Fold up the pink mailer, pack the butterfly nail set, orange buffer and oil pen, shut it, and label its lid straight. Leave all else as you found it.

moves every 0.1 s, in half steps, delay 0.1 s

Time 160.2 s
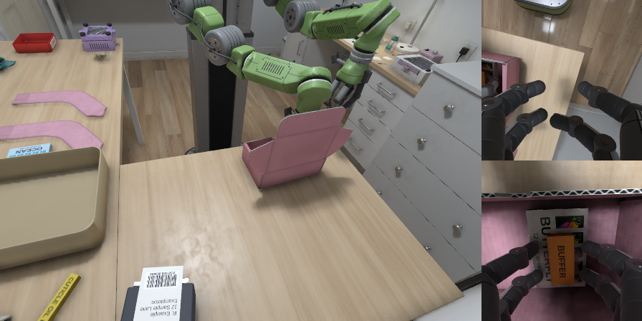C546 R549634387500600500593500536050t518466647i518532647m482532647r482468646e491570438 L586602417500600500585500552035t518525647i518474646m482475646r482495636e555558486

R499464503t500502500i500501500m500501500r500501500 L493498511500472500500
R498446501i500499500m500498500 L493498511500470500500
R495434499i500499500m500497500 L491500512500468500500
R476424491500504500500 L490500511500468500500
R449426482500508500500 L490500511500468500500
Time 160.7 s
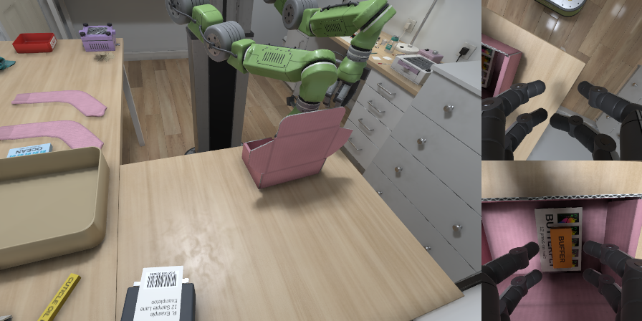C546 R548622387500600500593500536049t518467647i518532647m482533647r482468646e491567438 L585602420500600500569500572035t518525647i518474646m482475646r482495636e554557488

R412448467500512500500 L492498510500470500500
R384476456501516502500 L490498511500470500500
R369492451501520502500 L492498510500468500500
R368494449501522502500 L490500511502468499500
R368494449501520502500 L493498511500468500500
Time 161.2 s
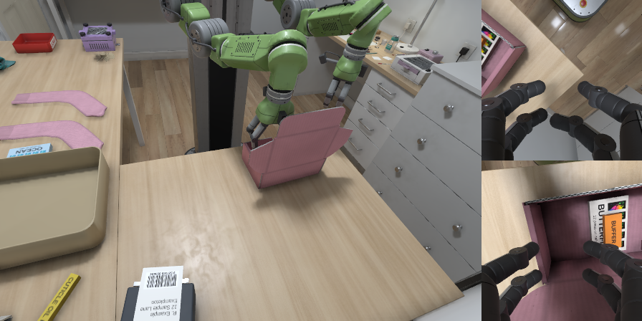C546 R523613377500600500597500523049t518467647i518532647m482532647r482468646e480566438 L583602422500600500546500589035t518525647i518474646m482475646r482495636e553558491

R370494448501520502500 L493498511500470500500
R370494448498520501500 L493500511500470500500
R369494451498520501500 L493500511500470500500
R369494451499520503500 L493498511500468500500
R369494451501520502500 L493498511500468500500
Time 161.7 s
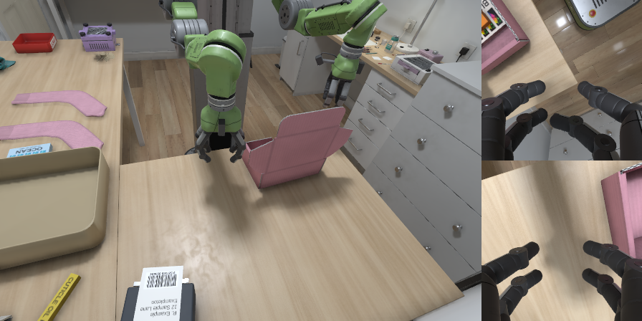C546 R490612363501600500600499506049t518467647i518532647m482532647r482468646e467566435 L581602425500600500520500598035t518525647i518474646m482475646r482495636e552559493

R371492450498520501500 L493500511500468500500
R371494450498520501500 L493500511500468500500
R371494450499520503500 L493500511500470500500
R370492448499520503500 L495498510500472500500
R370492448498520501500 L495498510500474500500
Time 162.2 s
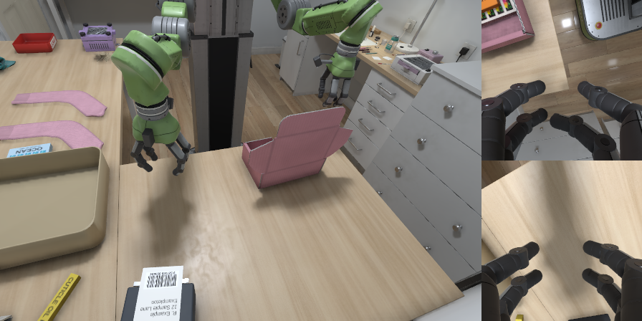C546 R457610350500600501599500488049t518467647i518532647m482532647r482468646e456564426 L579602427500600500492500600035t518525647i518474646m482475646r482495636e550560496

R371492450498520501500 L495500510500476500500
R371492450498520501500 L495500508500478500500
R377492451498520501500 L495500508500480500500
R388492454497518502500 L498500508500484500500
R403492460498516504500 L498500508500486500500
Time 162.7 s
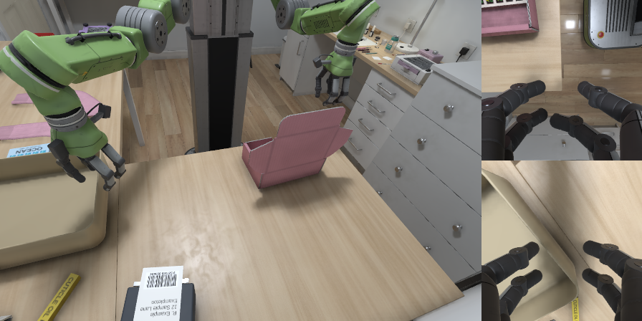C546 R424609337501600501596499470049t518467647i518532647m482532647r482468646e442556413 L578602429500600500473500596035t518525647i518474646m482475646r482495636e550560497

R426492470498512504500 L499498505500488500500
R448494480498508501500 L499498505500492500500
R475496490498504501500
hold
hold
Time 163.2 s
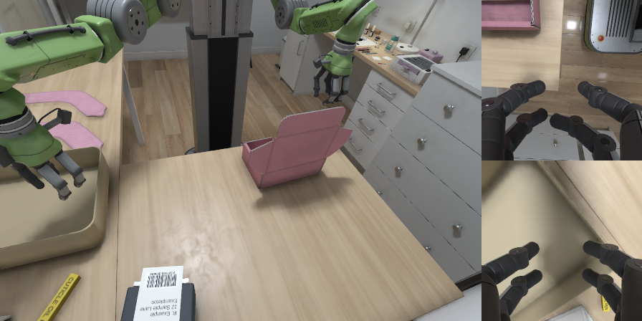C546 R409608331500600501593500463049t518467647i518532647m482532647r482468646e432548404 L578602429501600500466500594035t518525647i518474646m482475646r482495636e549560498

hold
R502498503
L501500502
B503497502
B510490507
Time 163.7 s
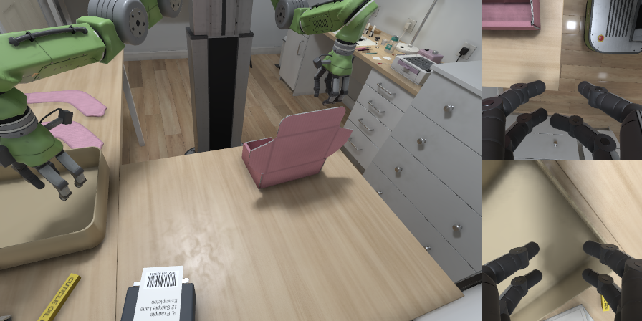C546 R410608331500600500593500463049t518467647i518532647m482532647r482468646e432548405 L578602429500600500466500594035t518525647i518474646m482475646r482495636e549560498

B520478515
B531468522
B538460527
R494510490 B542456529
B542456529
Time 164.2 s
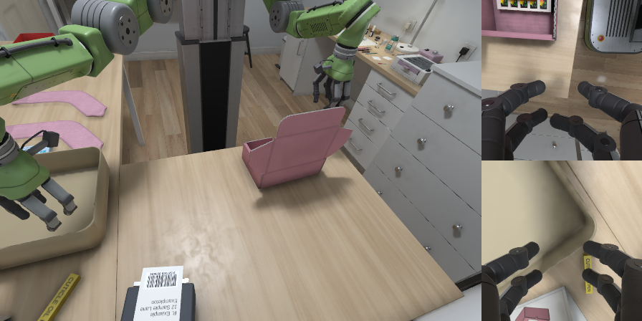C546 R413608309500600500595500469049t518467647i518532647m482532647r482468646e431548387 L575602418500600500460500591035t518525647i518474646m482475646r482495636e543560487

L499498503500498500500 B539460527
L503498510 B531468522
B521478516
B510489508
hold
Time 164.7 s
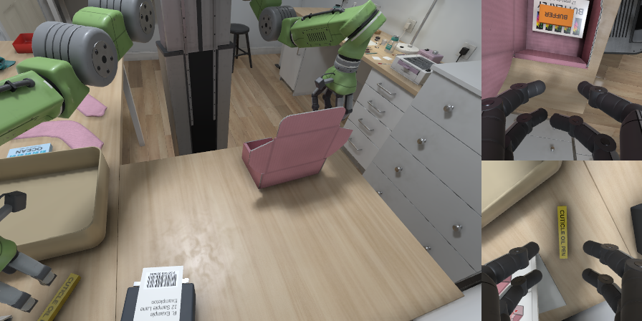C546 R419609280500600501597500477049t518467647i518532647m482532647r482468646e431548359 L571602402500600501452500588035t518525647i518474646m482475646r482495636e533560468

hold
hold
hold
hold
hold
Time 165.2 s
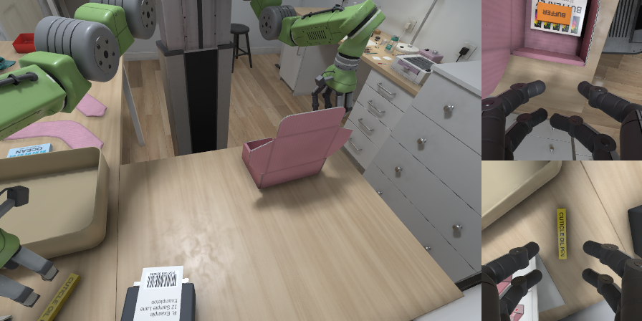C546 R419608282500600500597500477049t518467647i518532647m482532647r482468646e431548358 L571602404500600500452500588035t518525647i518474646m482475646r482495636e533560467

hold
hold
hold
hold
R501524506t500505500i500496500m500496500r500504500
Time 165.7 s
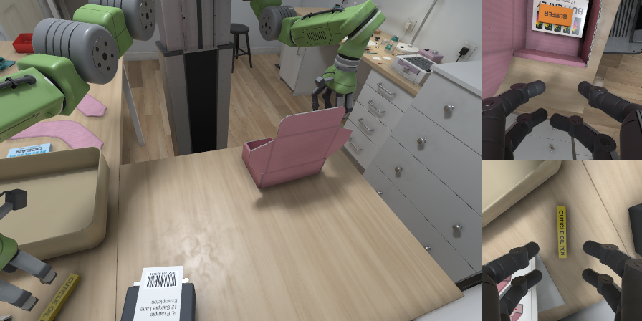C546 R419608281500600500597500477049t518467647i518532647m482532647r482468646e431548358 L571602403500600500452500588035t518525647i518474646m482475646r482495636e533560467

R501550506i500495500m500495500r500505500
R501572509t500505500i500495500m500495500
R501572509t500501500i500499500m500498500r500501500
R501574513t500505499i500494499m500494499r500506499
R502568511t500502500i500498500m500498500r500502500
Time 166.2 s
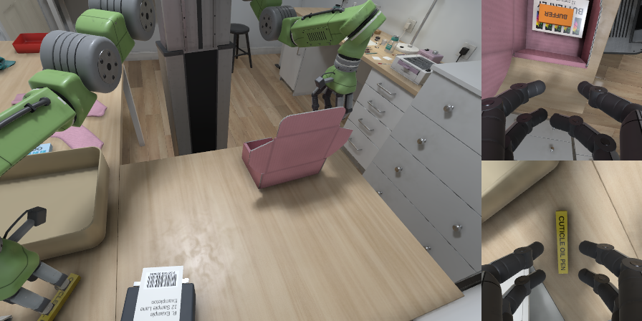C546 R419623283500600501597500477039t518473647i518527647m482528647r482472646e431553358 L571602403500600500452500588035t518525647i518474646m482475646r482495636e533560467

R501558509t500503499i500497499m500497499r500503499
R500546504t500500501i500500501m500500501r500500501
R500538504
R501530502
R502518503
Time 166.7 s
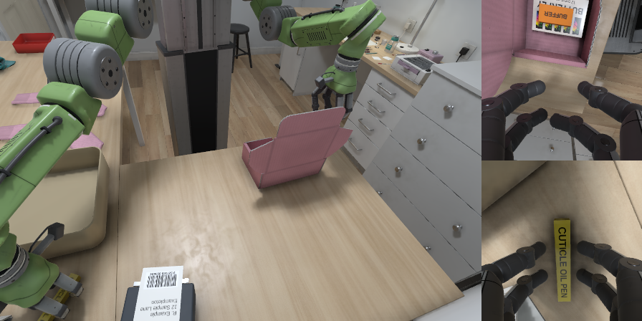C546 R419637284500600501597500477034t518475647i518525647m482525647r482475647e431556358 L571602403500600500452500588035t518525647i518474646m482475646r482495636e533560467

R501504502
hold
Rt500500499i500500499
Rt500504499i500496499m500496499r500504499
Rt500506500i500494500m500494500r500506500
Rt500505500i500495500
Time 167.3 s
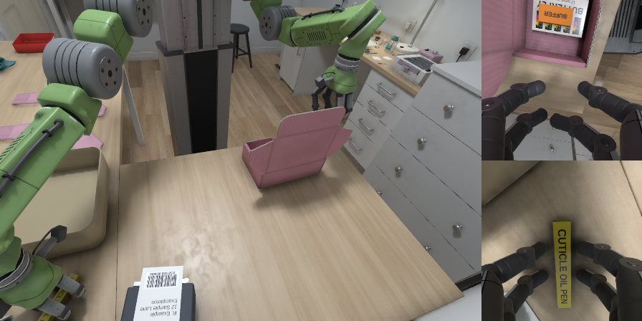C546 R419638283500600500597500477030t518477646i518523646m482524647r482476647e431556357 L571602403500600500452500588035t518525647i518474646m482475646r482495636e533560467

Rt500505500i500496500m500495500r500505500
Rt500505500i500495500m500494500r500506500
Rt500505500i500495500m500494500r500506500
Rt500505500i500495500m500495500r500505500
Rt500501500i500499500m500494500r500506500
